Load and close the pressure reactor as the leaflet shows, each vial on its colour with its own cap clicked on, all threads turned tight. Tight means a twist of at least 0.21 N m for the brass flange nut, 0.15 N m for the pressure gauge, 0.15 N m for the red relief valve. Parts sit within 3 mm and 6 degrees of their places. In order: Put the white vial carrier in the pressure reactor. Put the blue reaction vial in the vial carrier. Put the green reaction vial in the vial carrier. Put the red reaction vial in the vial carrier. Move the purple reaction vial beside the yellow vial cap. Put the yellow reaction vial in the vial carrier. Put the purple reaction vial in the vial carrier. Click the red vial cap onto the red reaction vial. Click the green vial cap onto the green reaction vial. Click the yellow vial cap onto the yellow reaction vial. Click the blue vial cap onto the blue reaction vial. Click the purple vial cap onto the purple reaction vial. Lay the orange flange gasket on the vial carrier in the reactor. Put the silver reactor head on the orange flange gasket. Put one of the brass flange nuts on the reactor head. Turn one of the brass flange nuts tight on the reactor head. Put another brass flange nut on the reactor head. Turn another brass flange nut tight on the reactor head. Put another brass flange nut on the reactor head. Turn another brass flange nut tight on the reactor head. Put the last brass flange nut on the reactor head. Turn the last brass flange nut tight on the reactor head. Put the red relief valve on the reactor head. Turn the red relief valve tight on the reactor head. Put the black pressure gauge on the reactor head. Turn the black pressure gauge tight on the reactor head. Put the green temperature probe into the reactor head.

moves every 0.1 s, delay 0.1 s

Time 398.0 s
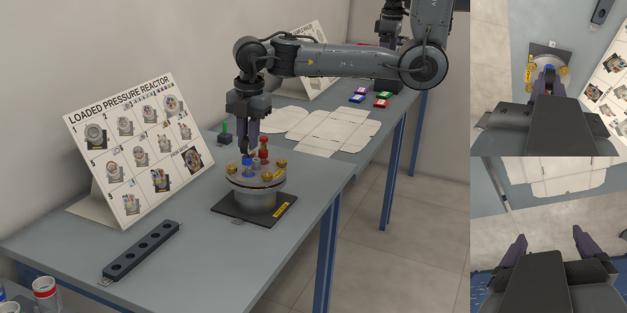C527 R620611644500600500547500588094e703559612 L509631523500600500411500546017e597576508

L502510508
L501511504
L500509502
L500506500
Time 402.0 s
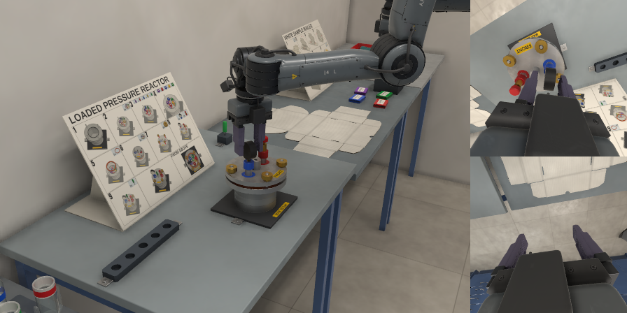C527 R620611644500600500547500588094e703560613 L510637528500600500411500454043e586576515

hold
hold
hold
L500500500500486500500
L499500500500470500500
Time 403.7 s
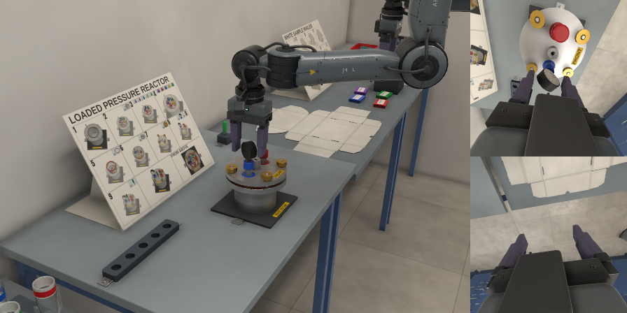C527 R620611644500600500547500588094e703560612 L510637526500600500593500464056e598576512

L501500500500445500500
L500500499500445500500
L500500500500446500500
L500500501500446500500
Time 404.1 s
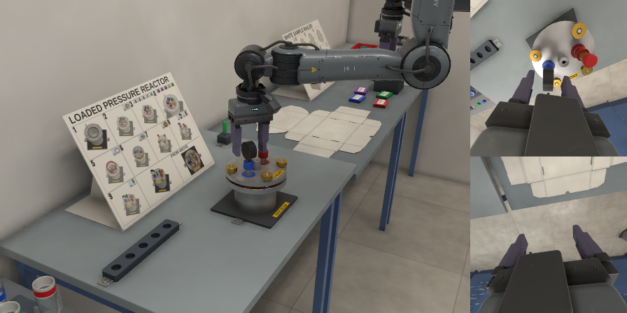C527 R620611644500600500547500588094e703560612 L510637526500600500589500546056e599576511

L501500501500446500500
L501499500500446500500
L500500500500446500500
L500500501500446500500e488500500
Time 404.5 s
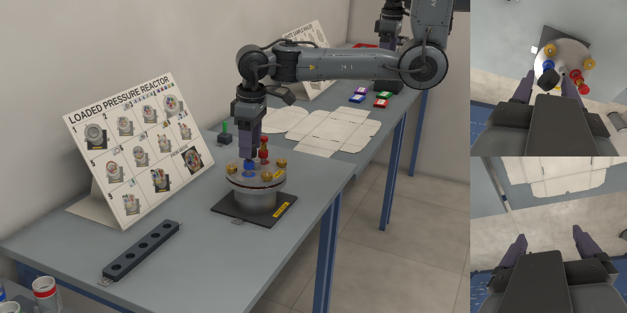C527 R620611644500600500547500588094e703560612 L510636526500600500525500597056e598576510

L500500501500446500500
L499500501500445500500
L500500500500445500500
L499499500500446500500
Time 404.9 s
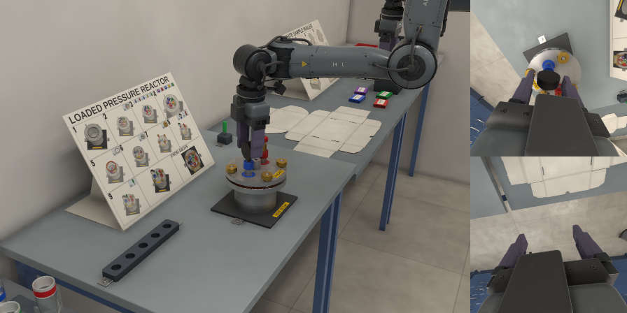C527 R620611644500600500547500588094e703560612 L510636527500600500445500583056e593576510

L499500501500446500500
L499500501500446500500e493500502
L499500500501446500500e498500500
L500500499501448500482e500500500
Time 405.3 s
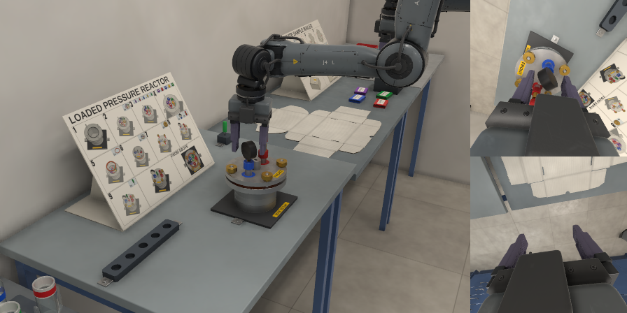C527 R620611644500600500547500588094e703559612 L510636527499600500403499524056e588576511

L500500500500462500500e501500499
L500500500500478500460
L500500500500489500460
L500500500500497500460
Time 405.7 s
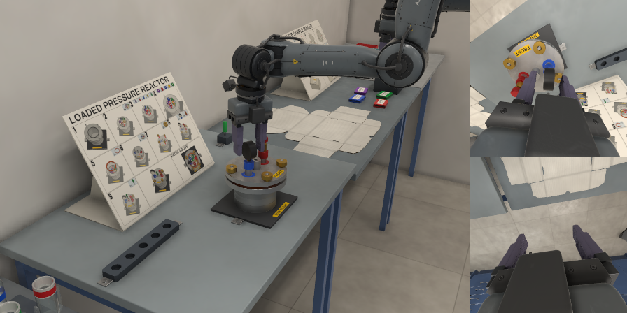C527 R620611644500600500547500588094e703560612 L510636527499600500410500457041e588576511

L500500500
hold
hold
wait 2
L501500500500514500500
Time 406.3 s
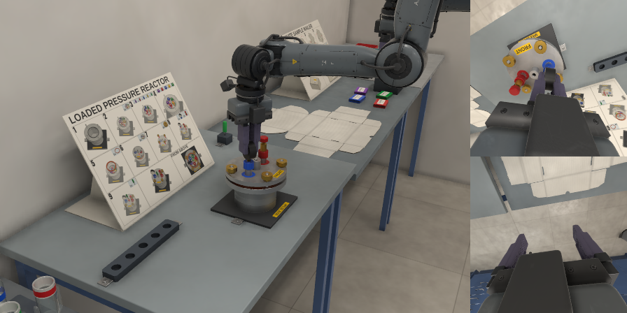C527 R620611644500600500547500588094e703560612 L510636527500600500411500454017e588576511

L501500500500530500500
L501500500500542500500
L501500500499550500500
L501500499499554500500
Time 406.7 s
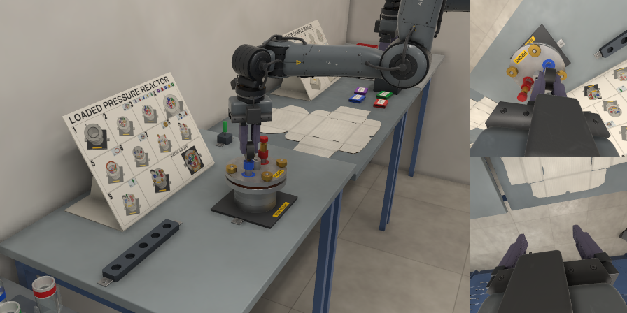C527 R620611644500600500547500588094e703560612 L510636527500600501400500492017e591576511

L501500499499555500500
L501500499499556500500
L500500499500556500500
L500500499500555501500
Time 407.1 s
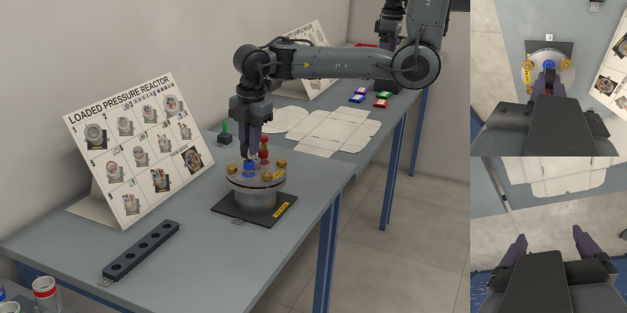C527 R620611644500600500547500588094e703560612 L510636527500600500427500569017e596576510

L500500499500555501500
L499500499500555501500
L499500499500555501500
L499500499500554501500
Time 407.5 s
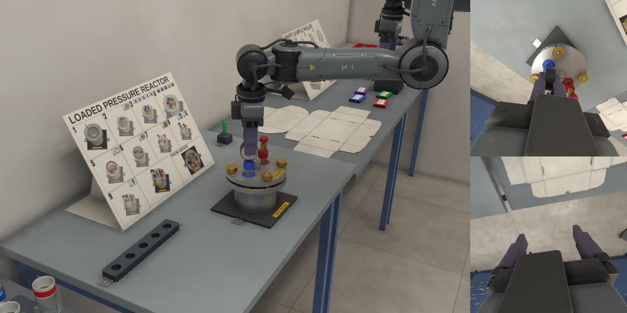C527 R620611644500600500547500588094e703560612 L510636527500600500504500600017e599576510

L499500499500554501500
L498500500500554501500
L498500500500554501500
L498500500500555501500
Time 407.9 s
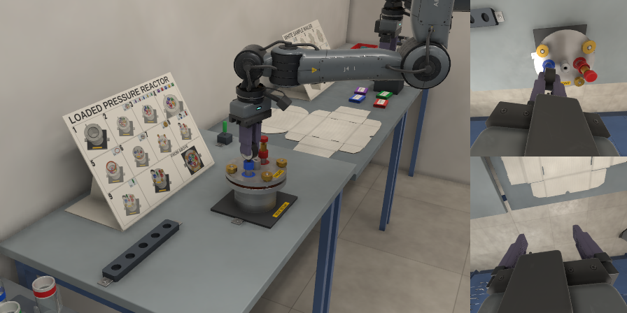C527 R620611644500600500547500588094e703560612 L510636526501600500577500564017e599576512

L498500500500555501500
L498500501500554501500
L498500501500554500500
L499501501500555500500
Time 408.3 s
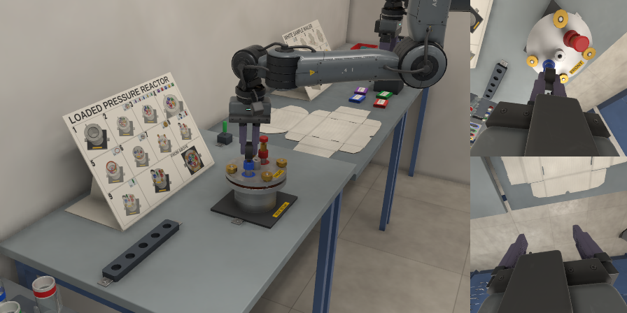C527 R620611644500600500547500588094e703560612 L510636526500600500600500495017e597576513

L499501501500554501500
L499501501500554500500
L499501502500555500500
L500501502500554500500
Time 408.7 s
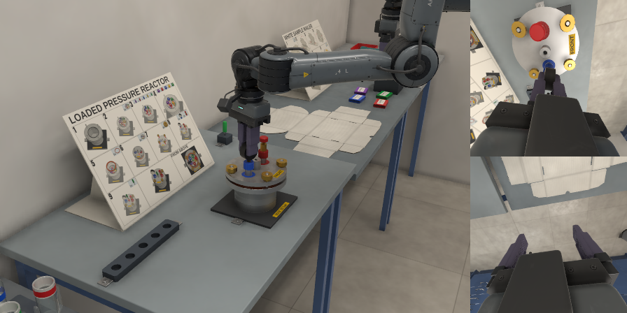C527 R620611644500600500547500588094e703560612 L509636526500600500554500416017e592576514

L500501501500554500500e491499499
L500501501500555500500e496500498
L501501501500555500500e498500498
L501501501500554501500
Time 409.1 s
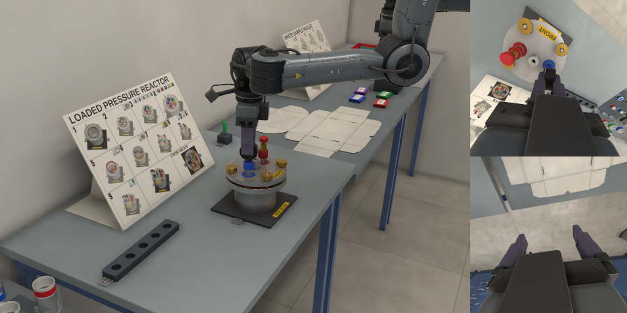C527 R620611644500600500547500588094e703560612 L509637527500600500473500404017e588576515

L501501501500551500521e495500499
L501501501500538500500
L501500500500523501539
L500500500500510501500
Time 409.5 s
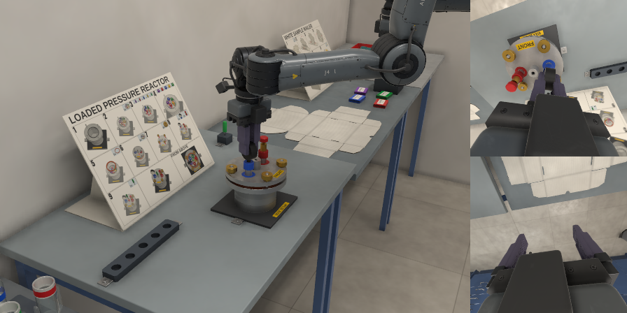C527 R620611644500600500547500588094e703560612 L510637527500600500416500446017e586575515

L500500500500503500500
L500500499500500500500
L500500500
hold
